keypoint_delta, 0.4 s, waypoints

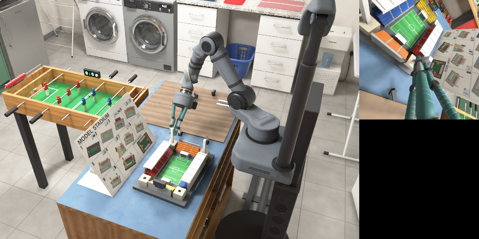R -23 1071 1328, -29 70 -65, -31 -71 -63, 15. Base. Camera 1173, 0 60 80, 100 -1 0

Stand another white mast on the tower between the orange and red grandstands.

R502509499494495498498504506 B500499500
